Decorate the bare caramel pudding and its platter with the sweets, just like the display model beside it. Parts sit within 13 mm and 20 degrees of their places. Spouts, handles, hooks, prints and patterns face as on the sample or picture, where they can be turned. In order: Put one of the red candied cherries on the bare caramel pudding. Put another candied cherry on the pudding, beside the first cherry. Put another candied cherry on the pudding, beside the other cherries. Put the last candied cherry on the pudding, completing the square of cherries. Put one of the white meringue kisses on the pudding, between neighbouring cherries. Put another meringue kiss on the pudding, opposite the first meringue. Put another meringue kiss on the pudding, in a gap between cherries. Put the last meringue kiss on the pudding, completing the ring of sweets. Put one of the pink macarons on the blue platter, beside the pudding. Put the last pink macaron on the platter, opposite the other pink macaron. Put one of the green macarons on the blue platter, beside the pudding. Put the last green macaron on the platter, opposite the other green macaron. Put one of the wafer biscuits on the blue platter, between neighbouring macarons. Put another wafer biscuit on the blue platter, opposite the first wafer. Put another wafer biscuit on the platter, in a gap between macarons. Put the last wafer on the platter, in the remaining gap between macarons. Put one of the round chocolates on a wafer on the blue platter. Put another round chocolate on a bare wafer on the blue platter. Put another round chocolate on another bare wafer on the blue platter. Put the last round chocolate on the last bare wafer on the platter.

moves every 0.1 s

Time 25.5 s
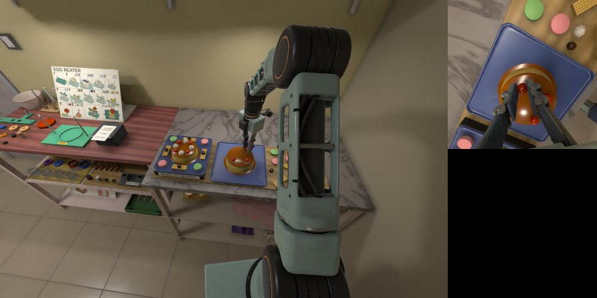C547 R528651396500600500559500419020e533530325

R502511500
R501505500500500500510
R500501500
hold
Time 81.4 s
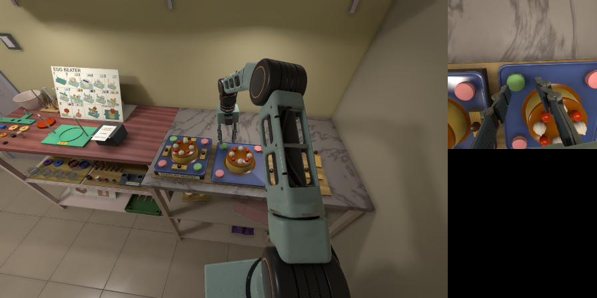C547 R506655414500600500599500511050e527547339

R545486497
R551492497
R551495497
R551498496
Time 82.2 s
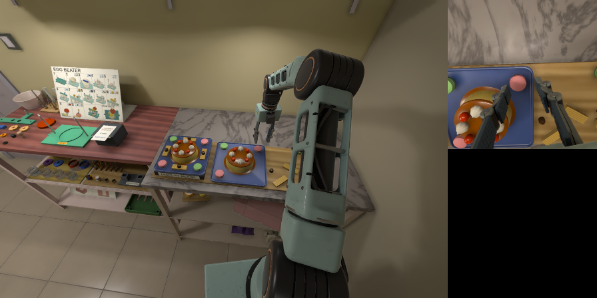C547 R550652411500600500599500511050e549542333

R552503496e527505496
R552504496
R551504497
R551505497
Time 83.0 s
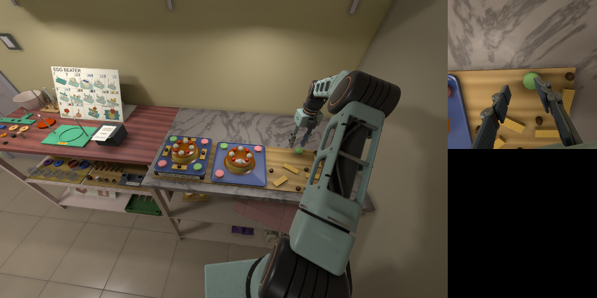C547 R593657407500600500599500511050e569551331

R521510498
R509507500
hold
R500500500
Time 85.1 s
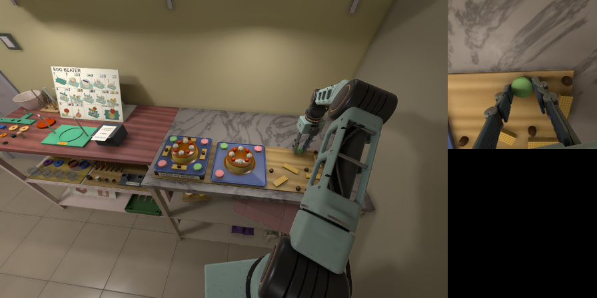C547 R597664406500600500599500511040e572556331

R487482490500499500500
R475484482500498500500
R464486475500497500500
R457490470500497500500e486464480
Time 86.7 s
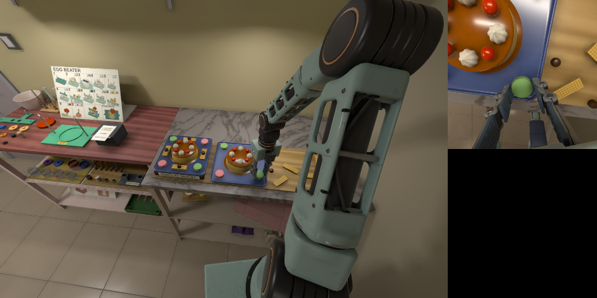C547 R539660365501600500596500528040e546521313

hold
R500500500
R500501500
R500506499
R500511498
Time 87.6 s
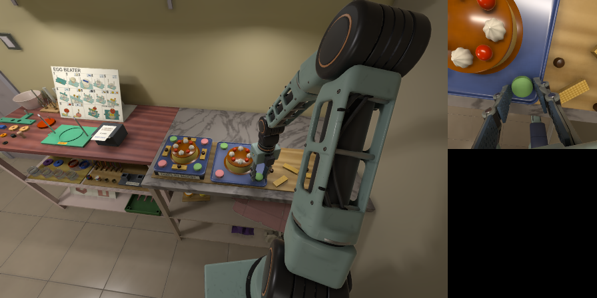C547 R539664365500600500596500528050e547522315

hold
hold
hold
R500494500
R501488500
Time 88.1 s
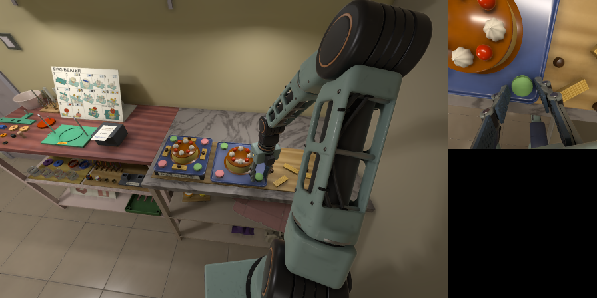C547 R539663365500600500596500528050e547522314

R508482499500497500500
R517480498500493500500
R530484496500490500500
R540492495500489501532
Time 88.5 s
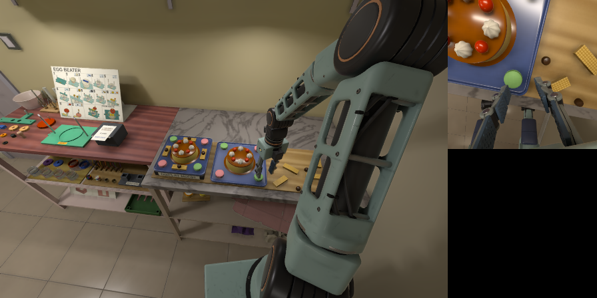C547 R547656364501600500593499536050e550518308

R543501494499489501500
R540506494500489500500
R527511496500489500500
R515512498500491499500
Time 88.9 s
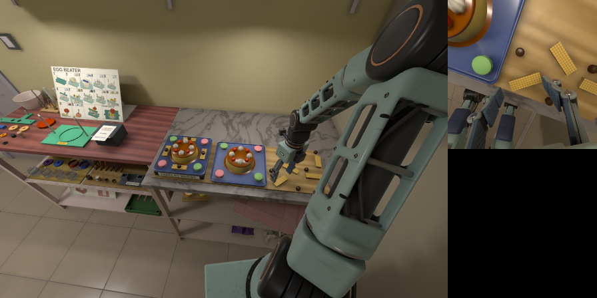C547 R562658361499600500586501551083e560520306

R506509500500495499500
hold
hold
hold
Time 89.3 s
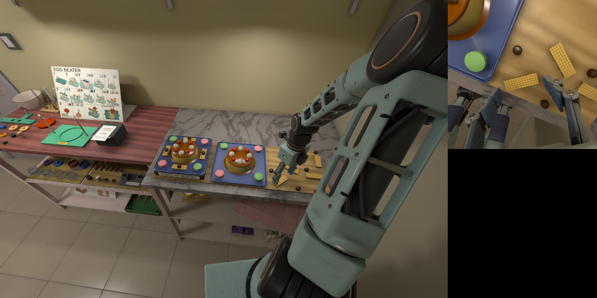C547 R564660361500600500583500555082e561521307

R499508501
R498516502
R498517502
R499512500
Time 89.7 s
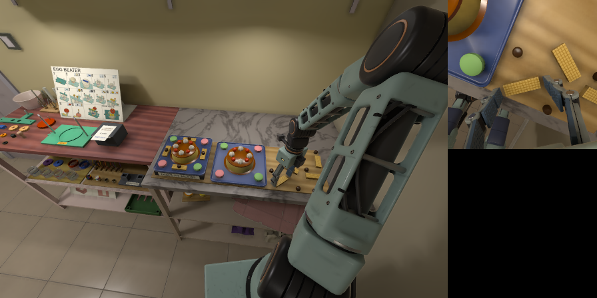C547 R564665362500600500583500555082e561524310

R500507499
R500504500
hold
hold
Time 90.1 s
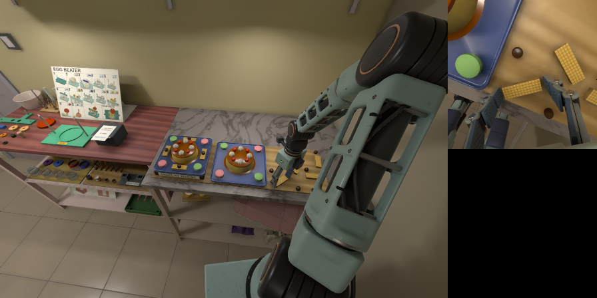C547 R563667362500600500583500555082e562525312

R500500500500500500488
hold
hold
hold
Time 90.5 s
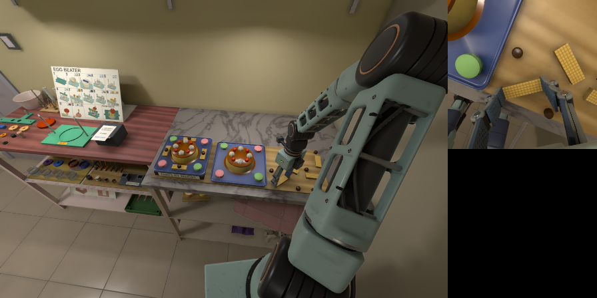C547 R563667362500600500583500555071e562525312

hold
hold
R500494500
R498487500500501500500
R491479500500505500500
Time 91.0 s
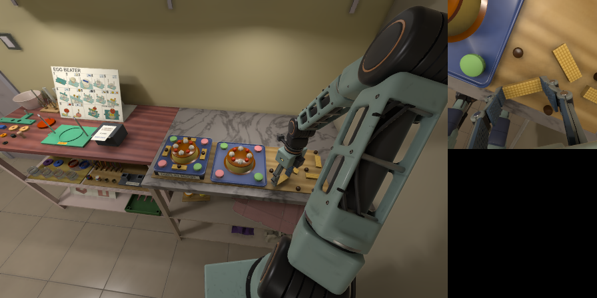C547 R563664362500600500584500554071e561524310

R481476501500510500500
R468479503500514500500e480487492
R458485503500516500500e477490497
R453492503499517500500
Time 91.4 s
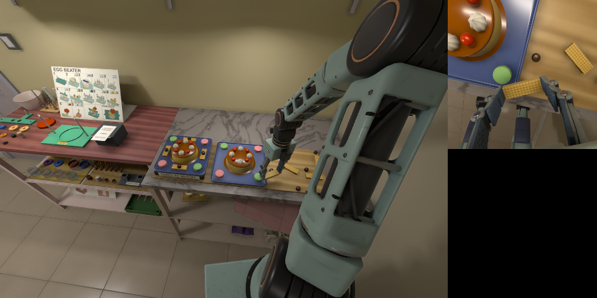C547 R548656363500600500594500535071e552518307

R452496503500517500500
R452499504500517500500
R453502503500517500500
R456507503500517500500
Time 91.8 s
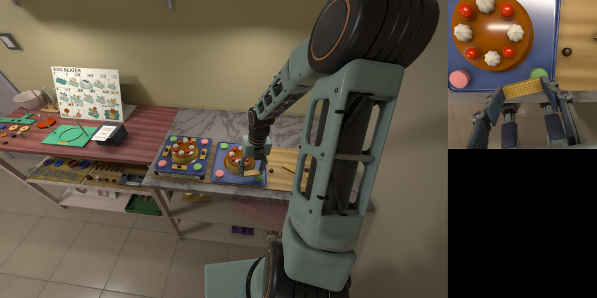C547 R527656364501600500600499510071e540518310

R460512503500517500500
R473515502500516501500
R486516501500513501500
R496510501500507500500
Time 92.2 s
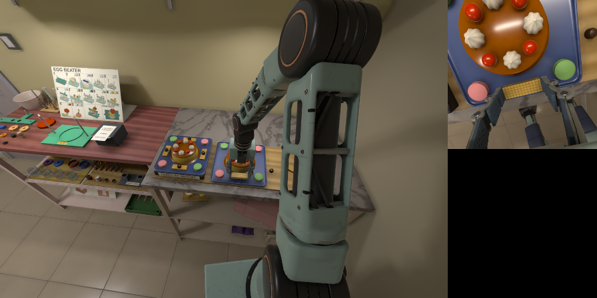C547 R517661365500600500599500490071e532521315

R499503500
hold
hold
hold
hold
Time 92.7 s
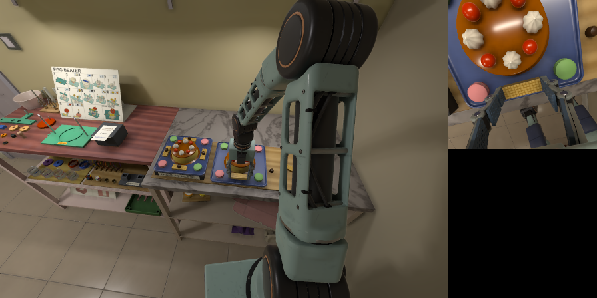C547 R517662365500600500599500488071e532521316

R499506500
R499512500
R499511500
R500505500500500500510
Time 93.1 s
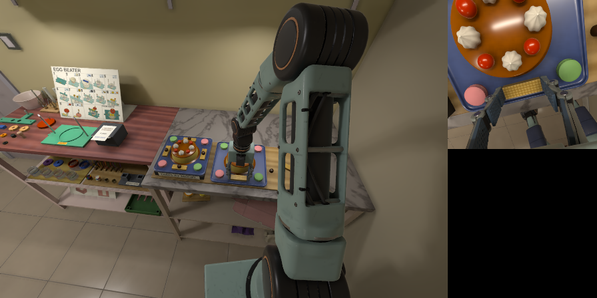C547 R517666365500600499599500488071e531523318

hold
hold
hold
hold
hold
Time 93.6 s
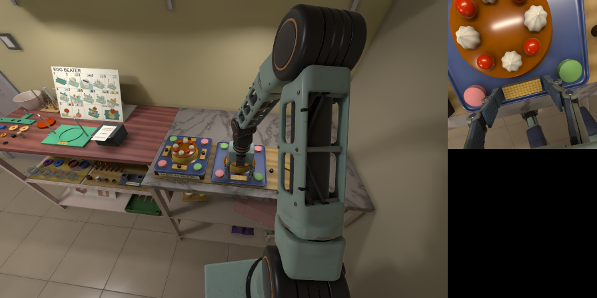C547 R517666365500600500599500488081e531523318

R500494500
R502487500
R511482500
R523483500500501500500
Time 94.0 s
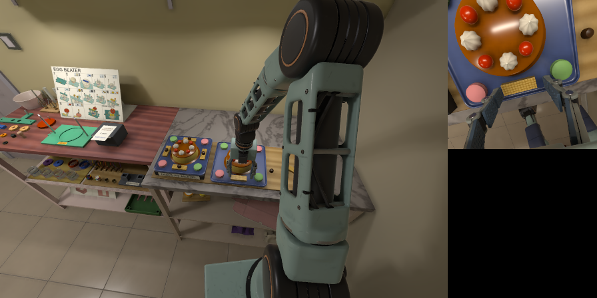C547 R520660365500600500599500488081e533521315

R537487501
R546493501
R551496502
R552497503
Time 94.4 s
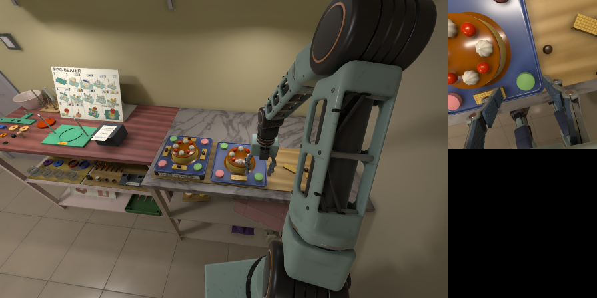C547 R540657366500600500599500487081e542519311

R551497502500501500500
R551498502e527504495
R551499502e527505496
R552499502
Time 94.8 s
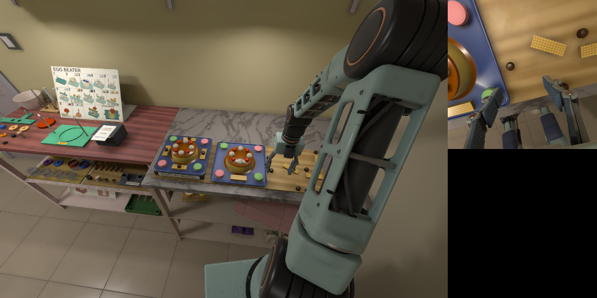C547 R562656367500600500599500486081e553520309

R551499502
R551500502500501500500
R551501502
R551502502
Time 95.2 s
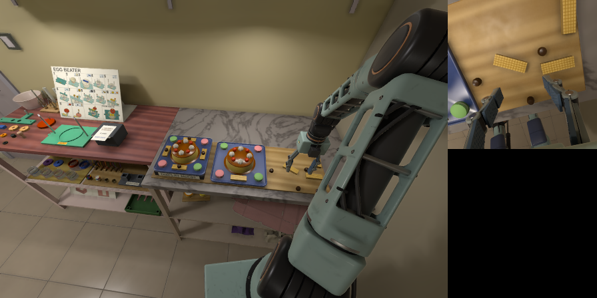C547 R585656367499600500599501485081e564524309

R549504502
R545506502
R533508502501501499500
R521509501
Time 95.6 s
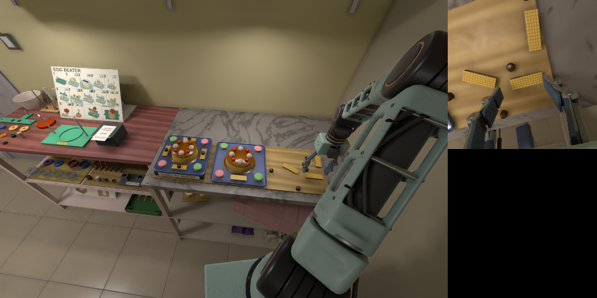C547 R601659368500600500599500485081e573529309

R510506500
hold
hold
R499500500
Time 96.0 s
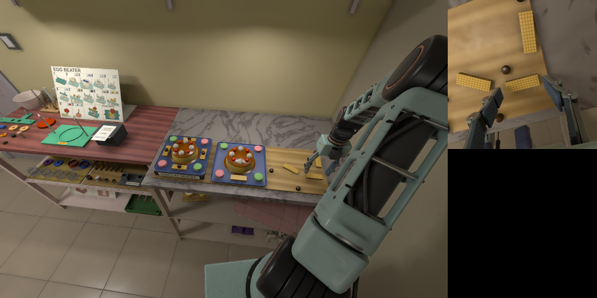C547 R603660368500600500599500485081e574531310

R499502500
R500509500
R500516499
R500517499
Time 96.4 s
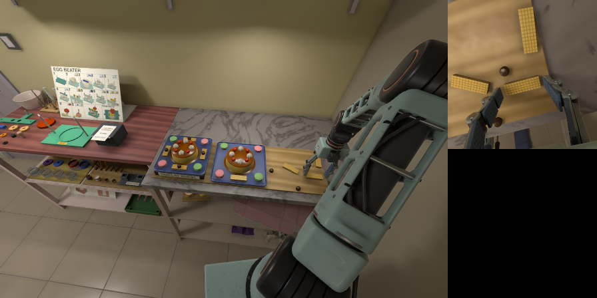C547 R603665367500600500599500485081e575532311

R500513500
R500507500
R500504500
hold
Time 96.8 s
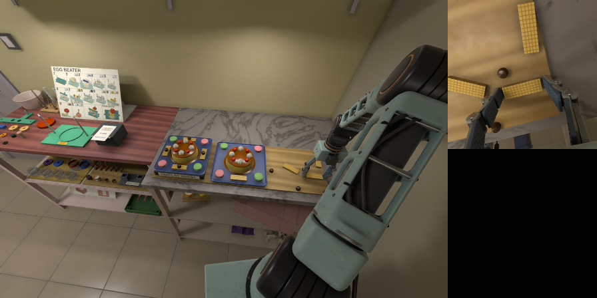C547 R603668368500600500599500485081e576535313

hold
R500499500500500500490
hold
hold
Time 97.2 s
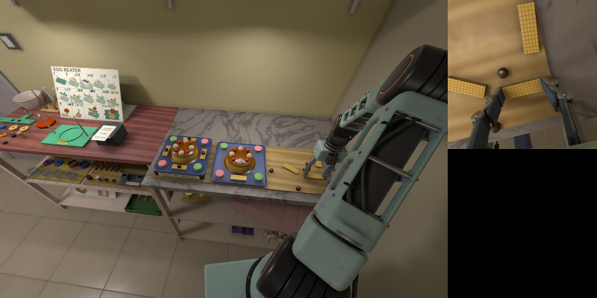C547 R603667368500600500599500485071e576535313

hold
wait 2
R499494501
R496486502
R486481508
